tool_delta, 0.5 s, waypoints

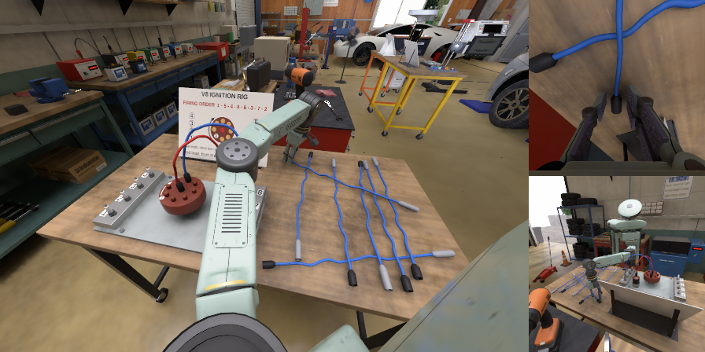R 114 464 652, -16 98 12, -62 0 -79, 33. Base. Head -29 41. Camera 1352, 0 66 75, 100 0 0

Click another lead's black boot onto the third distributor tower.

R501500505500500499467 B500500500 E500500
